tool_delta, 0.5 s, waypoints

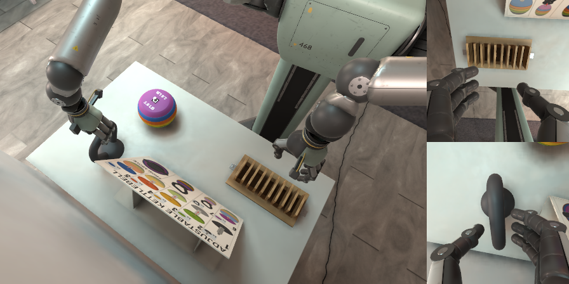R -342 760 390, 0 100 1, 96 1 -27, 42, tips 0 -31 145, 23 29 146, 0 29 146, -23 28 147. L 248 625 246, 1 100 0, -81 1 58, 60, tips 0 40 145, 23 -38 146, 0 -38 146, -23 -37 146. Base. Camera 899, 5 90 44, 100 -6 0

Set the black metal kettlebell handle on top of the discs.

R500499522500500500482t500509500i500491500m500491500r500491500 L500500500500500500501t500500500i500500500m500500500r500500500 B500500500
